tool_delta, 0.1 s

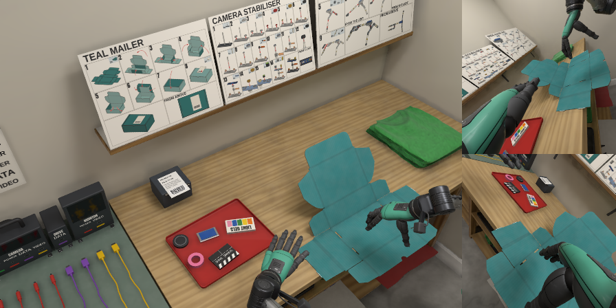R 454 1039 797, 4 100 -4, -80 5 60, 96, tips 15 -12 123, 21 106 124, 4 106 125, -13 107 122, -28 104 102. L 136 1039 676, 17 90 39, -38 43 -82, 29, tips 56 -104 74, 27 -142 99, 5 -153 102, -18 -145 97, -39 -120 88. Base. Camera 2019, -1 66 75, 100 2 0

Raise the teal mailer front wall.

R500501500t500500500i500500500r500500500 L500500500500500500501t505503501i500501501r500500500l499498497 B500500500
